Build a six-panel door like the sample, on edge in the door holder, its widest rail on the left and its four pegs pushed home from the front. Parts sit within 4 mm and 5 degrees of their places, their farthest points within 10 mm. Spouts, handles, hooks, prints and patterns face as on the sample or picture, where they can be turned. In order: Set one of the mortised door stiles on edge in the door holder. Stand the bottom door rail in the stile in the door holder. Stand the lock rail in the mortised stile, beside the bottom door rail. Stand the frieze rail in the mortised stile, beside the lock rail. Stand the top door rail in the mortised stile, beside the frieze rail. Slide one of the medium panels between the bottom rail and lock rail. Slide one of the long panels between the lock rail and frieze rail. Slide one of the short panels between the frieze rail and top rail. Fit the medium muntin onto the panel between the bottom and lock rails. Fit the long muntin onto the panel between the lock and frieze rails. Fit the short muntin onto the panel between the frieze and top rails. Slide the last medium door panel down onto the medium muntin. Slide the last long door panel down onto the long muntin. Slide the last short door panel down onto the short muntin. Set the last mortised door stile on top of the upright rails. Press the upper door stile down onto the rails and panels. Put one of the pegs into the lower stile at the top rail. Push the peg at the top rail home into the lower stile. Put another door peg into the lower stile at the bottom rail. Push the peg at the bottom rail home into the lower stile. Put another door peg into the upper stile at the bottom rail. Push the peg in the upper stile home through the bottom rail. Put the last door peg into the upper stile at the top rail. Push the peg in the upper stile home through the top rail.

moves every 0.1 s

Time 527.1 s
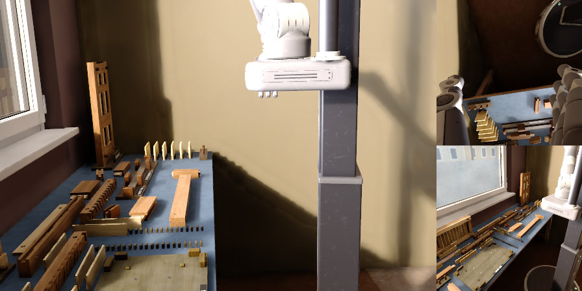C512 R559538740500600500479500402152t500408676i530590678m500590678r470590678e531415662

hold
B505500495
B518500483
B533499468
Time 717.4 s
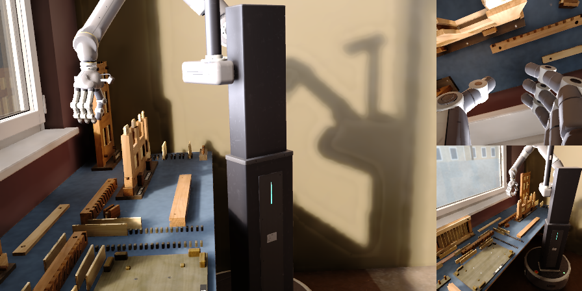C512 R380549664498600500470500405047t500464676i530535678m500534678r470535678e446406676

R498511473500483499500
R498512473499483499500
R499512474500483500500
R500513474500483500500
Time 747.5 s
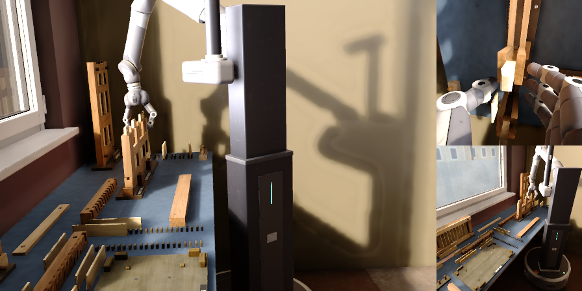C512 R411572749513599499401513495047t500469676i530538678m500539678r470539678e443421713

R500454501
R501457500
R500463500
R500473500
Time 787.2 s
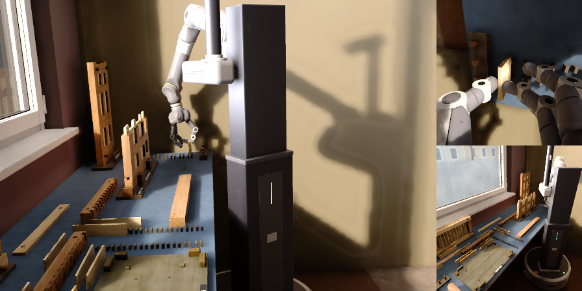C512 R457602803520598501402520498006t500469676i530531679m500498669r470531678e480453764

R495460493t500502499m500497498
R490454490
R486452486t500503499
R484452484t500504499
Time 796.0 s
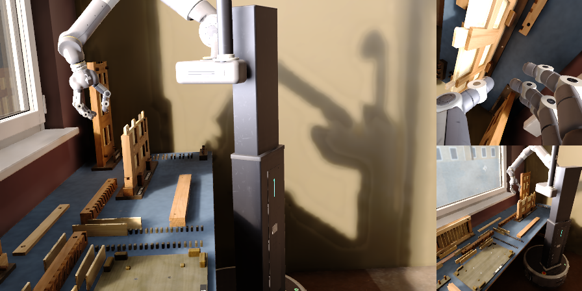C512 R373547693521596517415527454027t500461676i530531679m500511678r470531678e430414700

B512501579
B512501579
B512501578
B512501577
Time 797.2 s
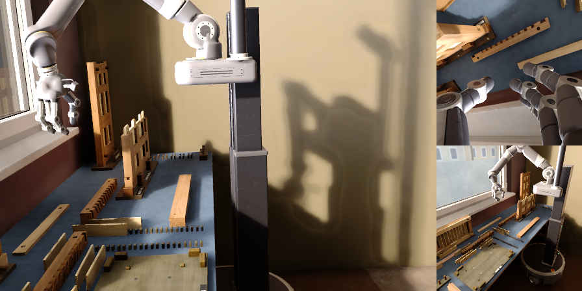C512 R372547610508596526457527414027t500461676i530531679m500511678r470531678e416414647

R500499501 B504500524
B502500516
R499500502 B500500507
B496500501
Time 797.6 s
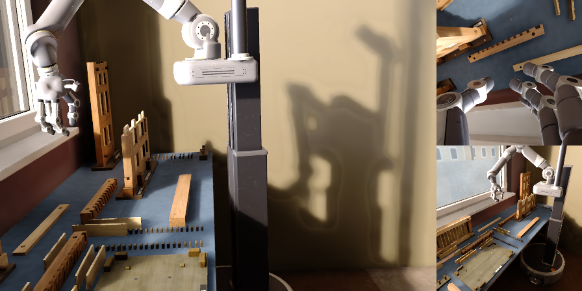C512 R374547606507596526460527412027t500461676i530531679m500511678r470531678e416414643

B488500498
B477500496
B467500495
B459500495
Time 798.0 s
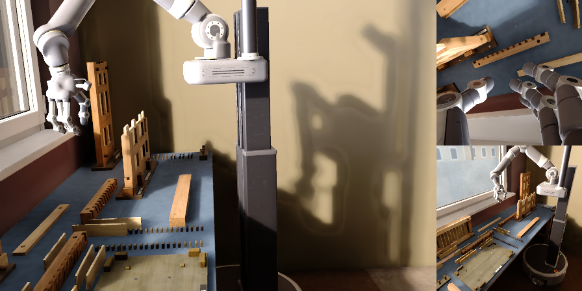C512 R384547609508596526459527413027t500461676i530531679m500511678r470531678e425414646

B452501494
B445501492
B440501492
B437501491
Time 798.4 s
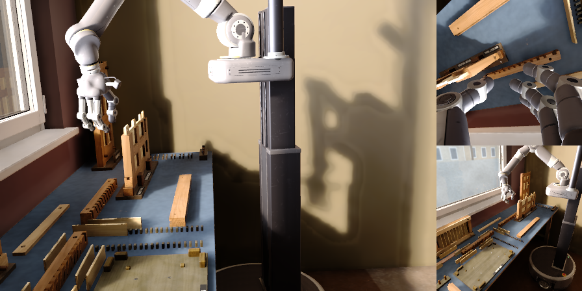C512 R408547616508596526456527414027t500461676i530531679m500511678r470531678e448414651

B435501490
B435501491
B436500491
B439500491
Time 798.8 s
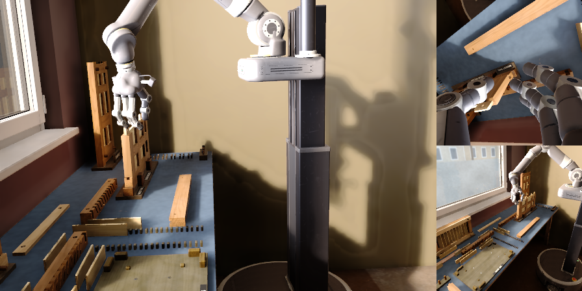C512 R435547622509596525454527415027t500461676i530531679m500511678r470531678e476414656

B444501490
B450501491
B457500494
B466500496
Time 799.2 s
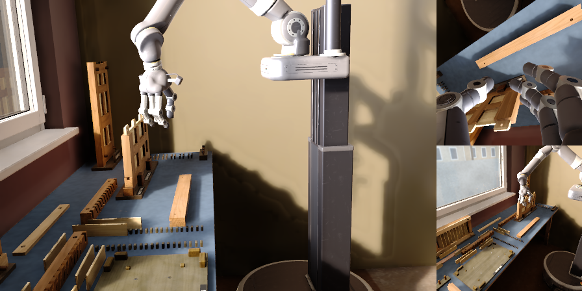C512 R455547626509596525452527417027t500461676i530531679m500511678r470531678e499413659

B475500496
B485500497
hold
hold
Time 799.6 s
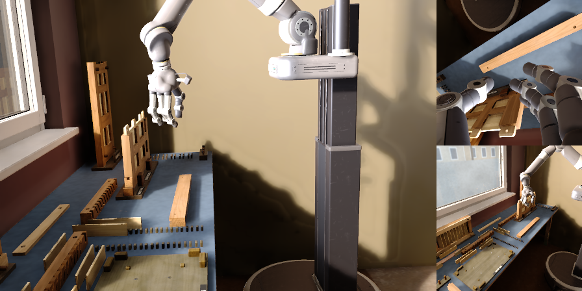C512 R460547627509596525451527417027t500461676i530531679m500511678r470531678e506413660

hold
hold
hold
hold
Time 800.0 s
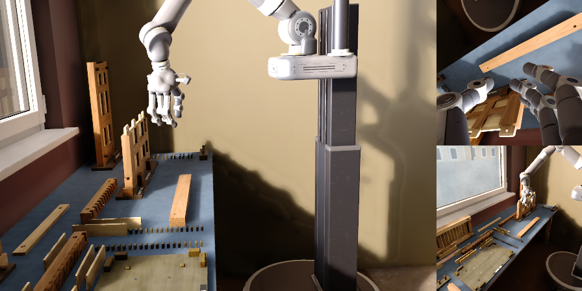C512 R460547627510596525451527417027t500461676i530531679m500511678r470531678e506414660

hold
R500502500499497500500t500501500i500505499m500523500r500504500
R501505501499494499500t500493500i500513499m500532500r500513500
R502509501498490498500t500491500i500514500r500514500
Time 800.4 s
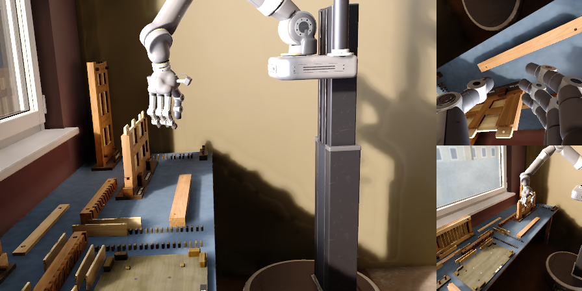C512 R460549628509596525457526414051t500459676i530538678m500533678r470538678e505414661

R501513501497487498500m500519500r500510500
R501514502497485498500i500505500
R502515502497483498500
R502516501497483498500
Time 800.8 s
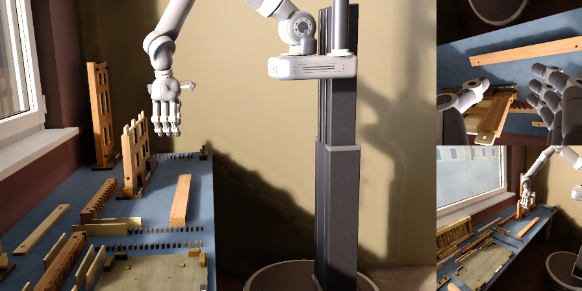C512 R461555628507597522481523405069t500453676i530545678m500545678r470545678e503416662

R502516501496483499500
R502515502496483499500
R502515502497483498500
R502516501497483498500
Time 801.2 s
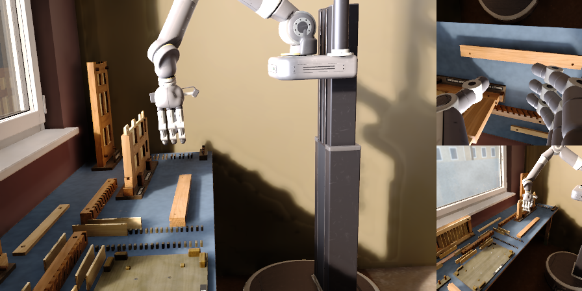C512 R462562629505598519507518402070t500452676i530546678m500546678r470545678e500419665

R501516501497483499500
R502515502497483499500
R502515502497482499500
R501516502497482499500
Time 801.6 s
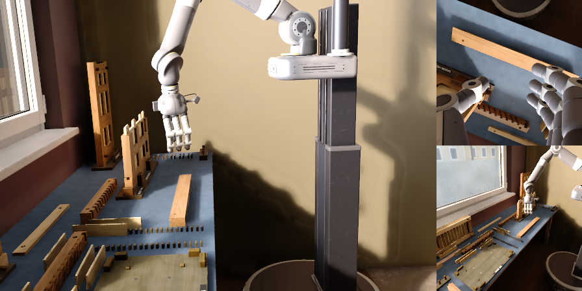C512 R462569629502599515535514407070t500452676i530546678m500546678r470545678e498423667

R501516502498483499500
R502515501498483500500
R502515501498483500500
R502516502498483499500
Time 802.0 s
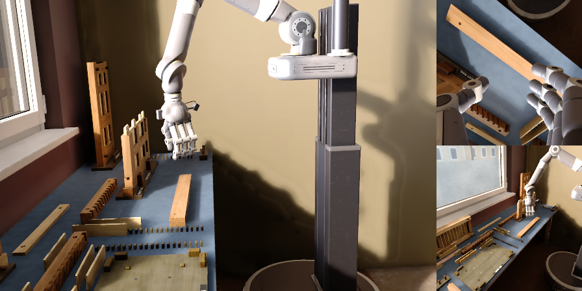C512 R463577630499599513558511419070t500452676i530546678m500546678r470545678e495427668

R502516502498483500500
R502515502498482500500
R502515501498482500500e494511507
R501516501498483500500e494511506
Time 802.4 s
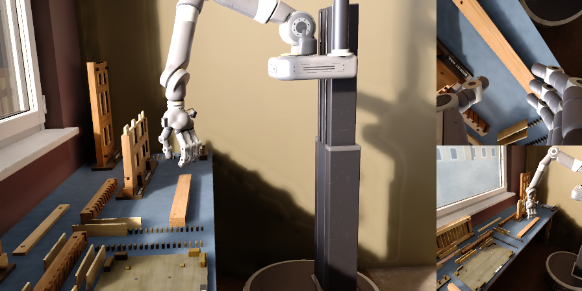C512 R463584630497600509578508438070t500452676i530546678m500546678r470545678e492431670

R501516502498483500500
R502515501498483501500
R503515501498483501500
R502516502499482501500
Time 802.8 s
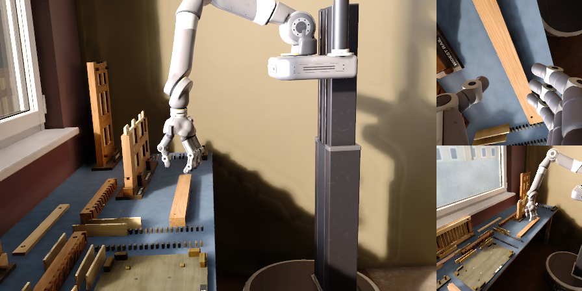C512 R464591631494600505592507461070t500452676i530546678m500546678r470545678e490436671

R501516502499482501500
R502516501499483501500
R502515502499483501500
R502514501499484501500
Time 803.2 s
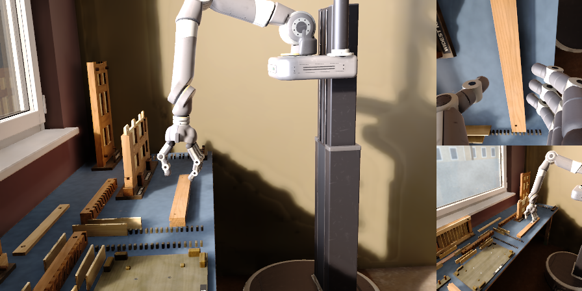C512 R465598631492600502599508488070t500452676i530546678m500546678r470545678e489440670

R501512502499486501500
R500509501499490501500
R501506500499493500500
R501503500500497500500
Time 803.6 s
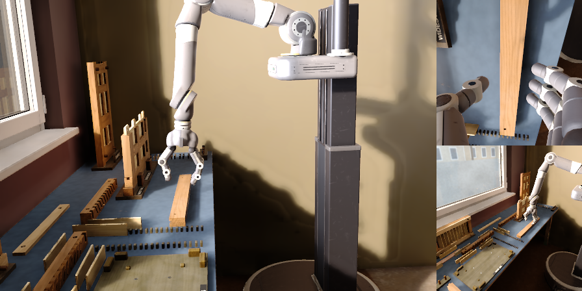C512 R465602632492600500600508502070t500452676i530546678m500546678r470545678e488443669

hold
hold
hold
hold
R499507501t500504500i500496500m500496500r500496500
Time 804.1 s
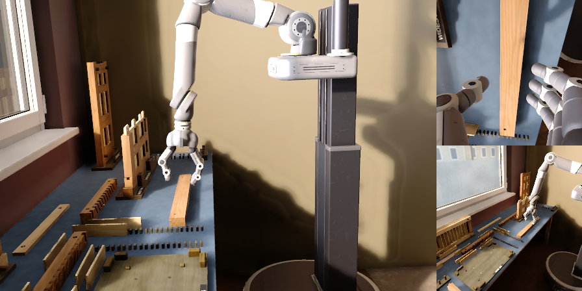C512 R465602632491600500600509502070t500452676i530546678m500546678r470545678e488443669

R499515501500499500500t500505500i500495500m500495500r500495500
R499520501i500495500m500495500r500495500
R499521501i500499500m500498500r500498500e495519497
R499519501t500510499i500495499m500495499r500495499
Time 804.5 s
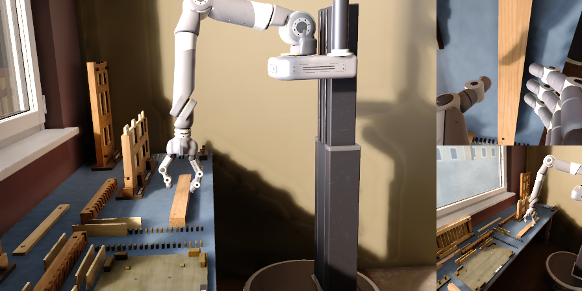C512 R465610632492600500600508503061t500457676i530541678m500541678r470541678e486450667

R499516500t500503500i500498500m500498500r500498500
R500513500t500509499i500494499m500494499r500494499
R500510500t500497500i500501500m500501500r500501500
R501506500i500501500
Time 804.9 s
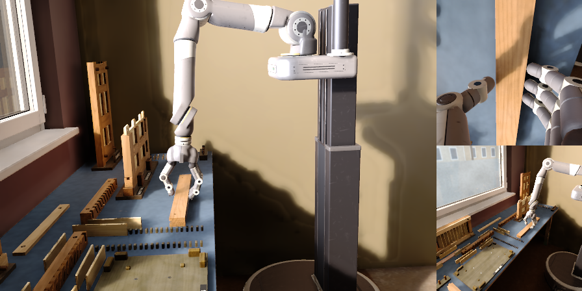C512 R464616632492600500600508502051t500463675i530537677m500537678r470536678e485456666

Rt500495501
hold
hold
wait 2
Rt500509500i500492500m500492500r500492500
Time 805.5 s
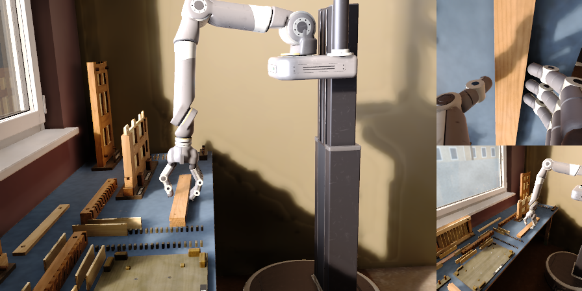C512 R465617632491600500600509502058t500458676i530539678m500539678r470539678e485456665

Rt500512500i500489500m500488500r500488500
Rt500512500i500489500m500488500
Rt500503499i500499500m500499500r500499500
Rt500513496i500496499m500497499r500496499
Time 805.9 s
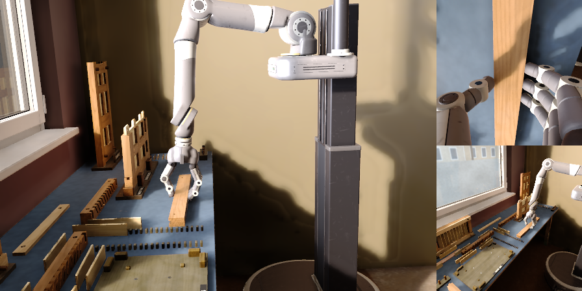C512 R465617632491600500600509502047t500463677i530533678m500533679r470533678e485456665

Rt500522492i500492497m500492497r500492497
Rt500525492i500489497m500489497r500489497
R500500500t500525492i500487497m500487497r500486497
Ri500486497m500486497r500486497
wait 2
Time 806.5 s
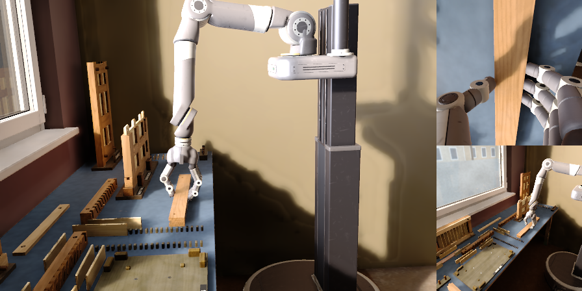C512 R464617632491600500600509502044t500465675i530533678m500533678r470533678e485456666

hold
hold
R501500499
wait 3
R500491500
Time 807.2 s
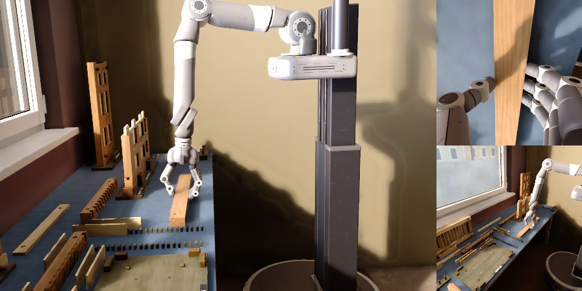C512 R465617632492600500600508502044t500465675i530533678m500533678r470533678e485456665

R500481500
R499468500
R499457502500502500500
R494450506500506501500
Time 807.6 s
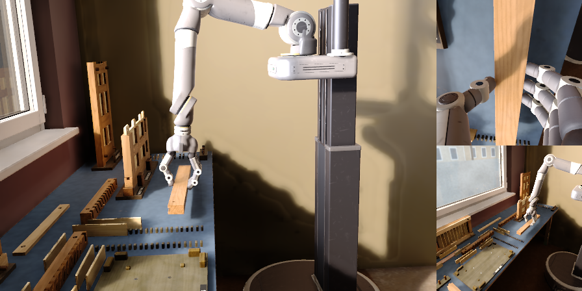C512 R464604632491600500600509501044t500465675i530533678m500533678r470533678e487445668

R489449509499510501500e512463526
R485450512498513501500
R483451515498515501500
R482452515498516502500
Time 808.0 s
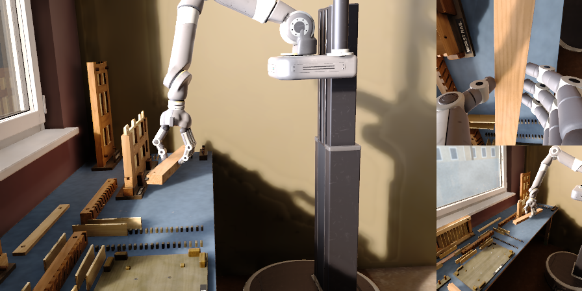C512 R458582637489599499598511482044t500465675i530533678m500533678r470533678e493428680

R482452515498516502500
R481452515498517502500
R482454516497517502500
R483456516497517503500
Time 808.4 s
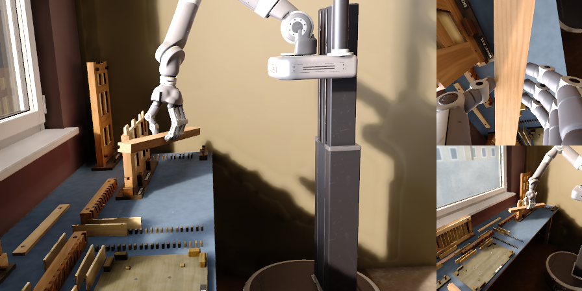C512 R449561643485599499589513457044t500465675i530533678m500533678r470533678e502415689

R483459517497517503500
R484462516496517504500
R485466516495517504500
R487469516495517504500
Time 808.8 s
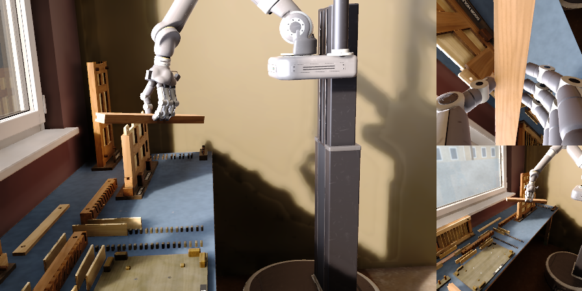C512 R442544650479598497574514434044t500465675i530533678m500533678r470533678e511406694

R488472516495517505500
R489476515495516505500
R489478516495516505500
R489479516495517506500
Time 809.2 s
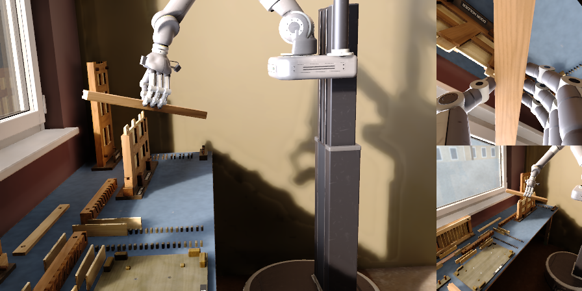C512 R436533657471596496553512416044t500465675i530533678m500533678r470533678e519399697

R490479516495516506500
R490479515494516506500
R490481515494516506500
R491483516494515506500
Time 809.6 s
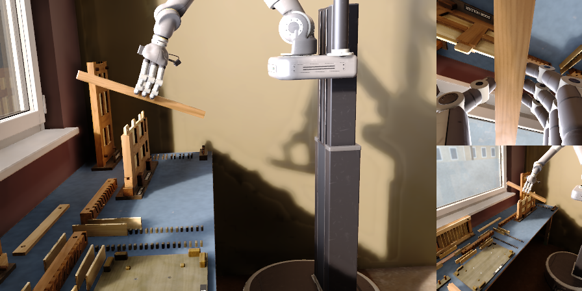C512 R431524664461592496529508405044t500465675i530533678m500533678r470533678e525394696

R492483515493515506500
R492484516492515506500
R492486516492515507500
R492489515492514507500
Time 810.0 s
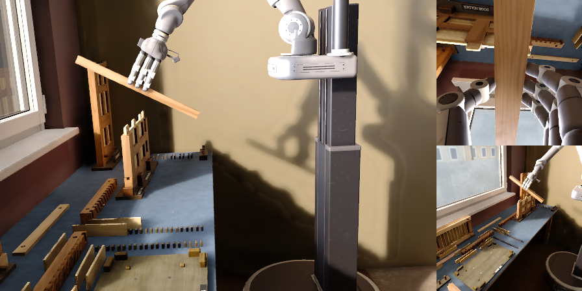C512 R427518671452588495505497400044t500465675i530533678m500533678r470533678e530391695

R493490514491513507500
R494490515490513508500
R494492516490513508500
R495495515490513508500
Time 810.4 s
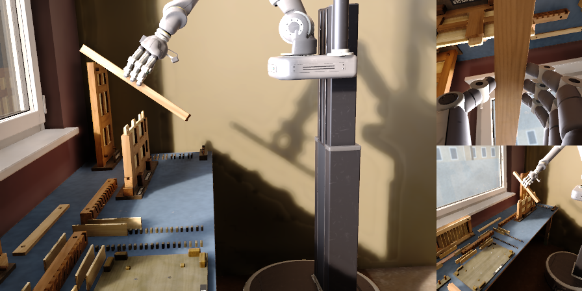C512 R423514678441581493486481403044t500465675i530533678m500533678r470533678e533389693

R495495514490512508500
R495496513490512508500
R496497515489512509500
R496498515489512509500
